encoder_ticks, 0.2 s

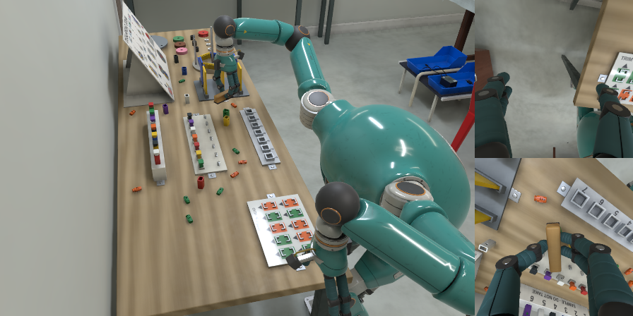R joints 116 132 -60 112 -63 106 76, 345 -486 899, 0 0 -100, -48 88 0, 14, tips 0 -15 145, 12 15 147, -12 15 146. L joints 135 110 -64 119 -60 112 -44, 388 362 914, -1 0 -100, 0 -100 0, 126, tips 0 75 145, 12 -74 147, -12 -74 147. Torso joints 230. Base. Camera 696 799 1640, -23 -75 -61, -96 29 0
3373,3548,1371,3324,1327,3250,2915,14,0,-15,145,12,15,147,-12,15,146,3584,3302,1316,3397,1361,3318,1545,126,0,75,145,12,-74,147,-12,-74,147,230,0,0,2048

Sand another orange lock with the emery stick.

3373,3548,1371,3323,1326,3250,2914,0,0,9,134,12,-5,139,-12,-4,137,3584,3301,1316,3397,1361,3317,1546,126,0,75,145,12,-74,147,-12,-74,147,230,4,27,2021
